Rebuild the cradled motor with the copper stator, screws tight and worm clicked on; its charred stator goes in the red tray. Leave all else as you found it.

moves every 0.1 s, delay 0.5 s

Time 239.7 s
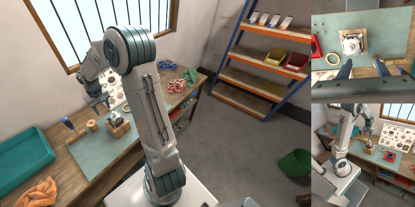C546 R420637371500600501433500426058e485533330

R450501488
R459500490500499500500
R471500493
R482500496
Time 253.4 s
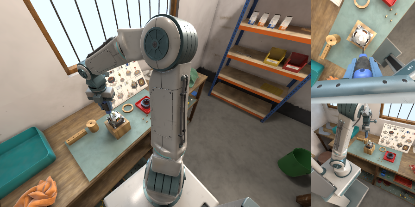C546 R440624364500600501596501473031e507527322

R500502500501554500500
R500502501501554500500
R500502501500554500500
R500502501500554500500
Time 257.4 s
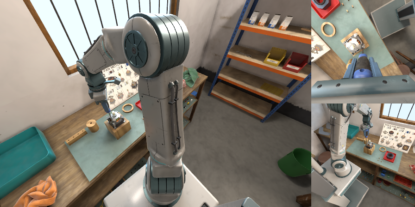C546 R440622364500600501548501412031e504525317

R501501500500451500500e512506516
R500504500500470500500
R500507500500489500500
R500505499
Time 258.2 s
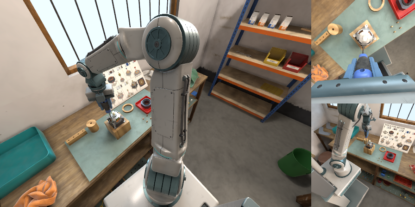C546 R440624364499600500595500530031e510528326

R500502500500523500500
R499502500500543500500
R499502500500553500500
R499502500500555500500
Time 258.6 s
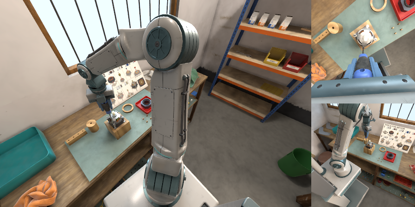C546 R440624364499600501595500531031e510528326

R500502500500554500500
R500502501500554500500
R500502501500555500500
R500502501500555500500
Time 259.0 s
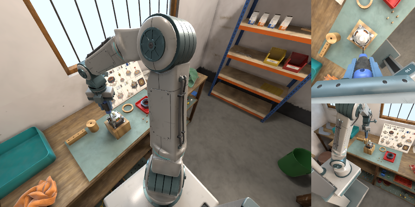C546 R440624364500600501598501479031e507526322

R500502501501555500500
R500502501501555500500
R500502501501554500500e497500497
R500502501501554500500
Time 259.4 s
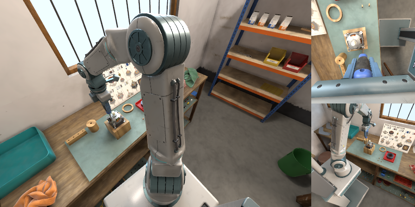C546 R440624364500600501552501415031e503525317

R500502501500555500500
R500502501501555500500
R500502501501555500500
R501502501501555500500
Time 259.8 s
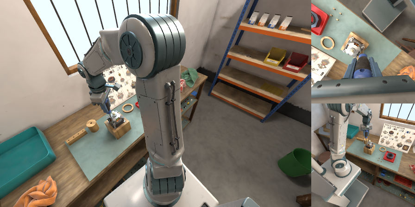C546 R440624364500600501475501403031e500524315

R501502501500554500500
R500502501500554499500
R500502500500555499500
R501502500501555499500
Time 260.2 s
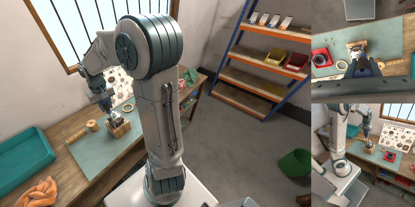C546 R440624364500600501412500452031e499524313

R501502500501555499500
R501502500500555499500
R501502500500554499500
R501501500500550499500
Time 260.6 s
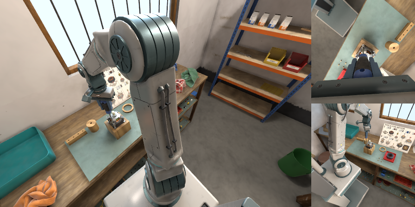C546 R440624364500600500405500530031e497524311

R501498500500532499500
R501494500500509499500
R501494501500481500500e504499502
R501497501500459500500
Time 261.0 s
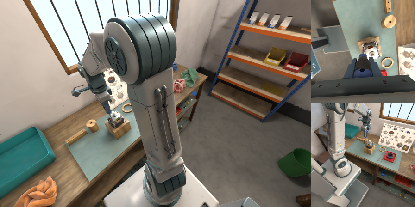C546 R440624364499600501455499589031e496523309

R501499501500449500500
R500499500500447500500
R500500500500447500500
R500500501500447500500
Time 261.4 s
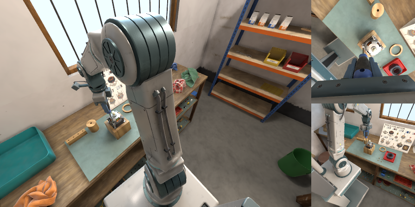C546 R440622364500600501469499595031e496523309

R500500501499447500500
R500500500500447500500
R500500500500448500500
R500499500500447500500
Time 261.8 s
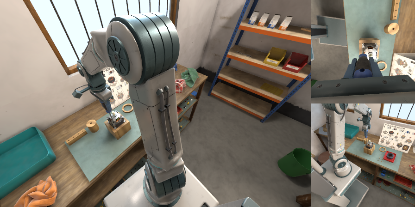C546 R441622364500600501411499545031e497523310

R500500501500447500500
R500500501500447500500e506501506
R499500500500447500500
R500500500500447500500
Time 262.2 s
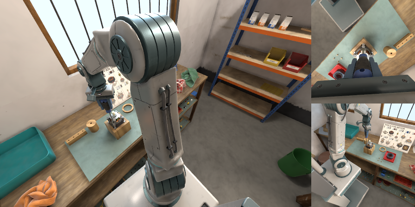C546 R441622364500600501405500468031e498524311

R500500500500447500500
R500499500500448500500
R500499500500447500500
R500500499500447500500
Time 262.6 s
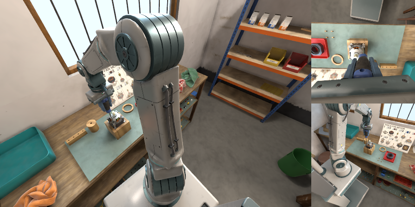C546 R441622365500600501457501410031e500524313

R500500499500447500500
R500500500500447500500e508502509
R500500500500447500500
R500500500500447501500
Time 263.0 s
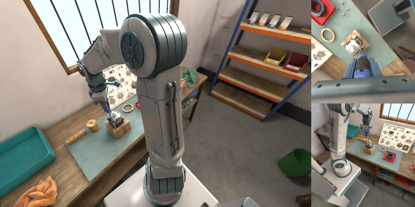C546 R440622364500600501544501410031e502524315

R499500499500447501500
R500500500500451500500
R500504500500470500500
R500507500500489500500
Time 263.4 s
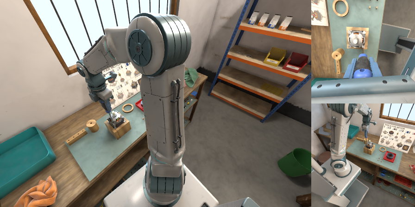C546 R440622364500600501592501460031e505525318

R500505499
R500502500
hold
hold
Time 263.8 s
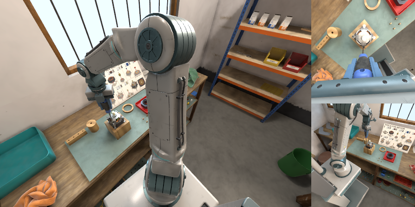C546 R440623364499600501597500524031e507526322

R500502500500523500500
R500502500500546500500
R499502500500554500500
R499502500500554500500
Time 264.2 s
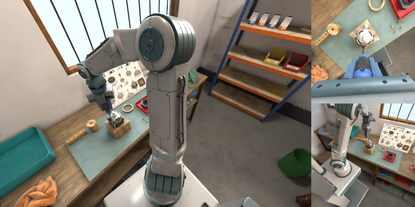C546 R440624364499600501596500526031e507527322

R500502500500554500500
R500502501500555500500
R500502501500555500500
R500502501500555500500
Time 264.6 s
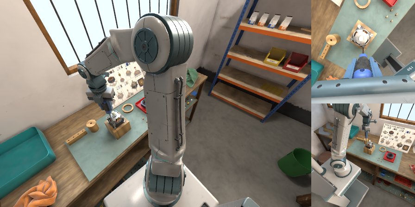C546 R440624364500600501597501474031e504525319

R500502500501555500500e497500496
R500502500501555500500
R500502501501554500500
R500502501500554500500
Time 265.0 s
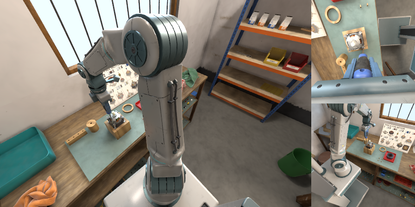C546 R440624364500600501548501412031e501525316

R500502501500555500500
R500502501501555500500
R500502500501555500500
R501502501501555500500
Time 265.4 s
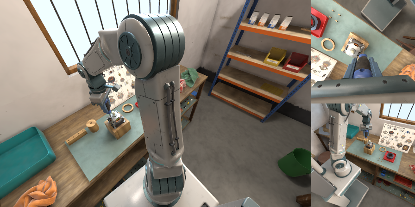C546 R440624364500600501470501405031e499524314

R501502501500555500500
R501502501500554499500
R500502500501554499500
R501502500501555499500
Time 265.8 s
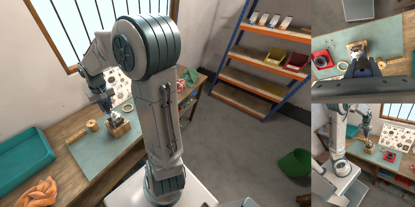C546 R440624364500600501406500465031e498524312

R501502500500555499500
R501502501500555499500
R501502500500555499500
R501501500500551499500e500500500
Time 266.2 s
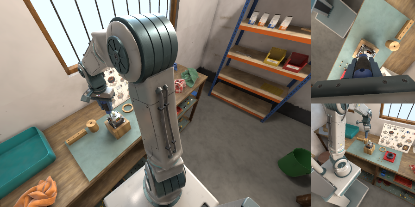C546 R440624364500600501410499543031e496524310

R501498500500532499500
R501494500500508500500
R501494500500480500500
R501497500500459499500
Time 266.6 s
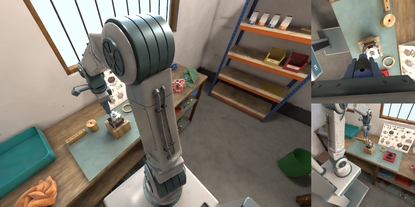C546 R440624364499600500460499592031e495524309

R500500501500449499500
R500500501500447500500
R501499501500447500500
R501499500500448500500
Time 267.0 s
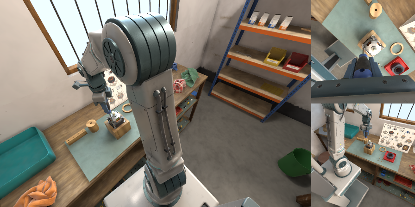C546 R440622364499600501465499594031e496523309

R500500500499448500500
R500500501499447500500
R500500501500447500500
R500500500500447500500
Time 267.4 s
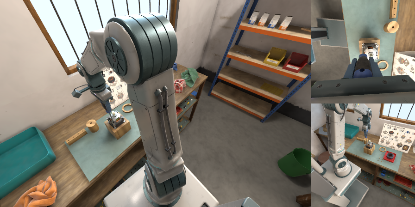C546 R441622364500600501413500550031e496523309

R500500500500447500500
R500500501500447500500e506500505
R500500501500447500500
R500500500500447500500
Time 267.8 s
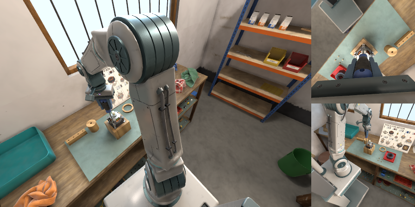C546 R441622364500600501404500473031e497524310

R499499499500447500500
R500499500500447500500
R500500501500447500500
R500500500500447500500
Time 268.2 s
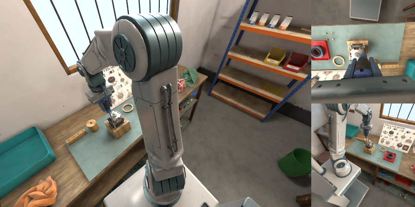C546 R441622365500600501462501408031e499524312

R499499499500447500500
R500499499500447500500
R500500500500448500500e508502508
R500500500500448500500
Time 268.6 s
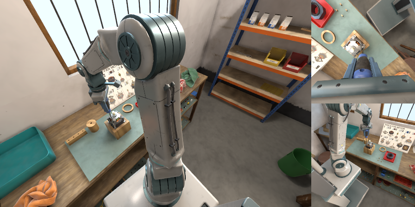C546 R440622365500600501530501405031e501524314

R500500500499447500500
R500501499499450500500
R500504500500469501500
R500507500
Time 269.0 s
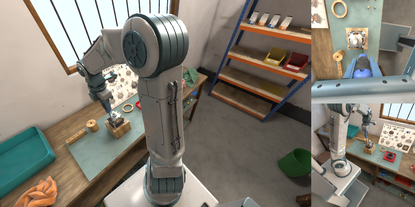C546 R440622364500600502589501455031e503525316

R500505499500499500500
hold
hold
R500502500500522500500
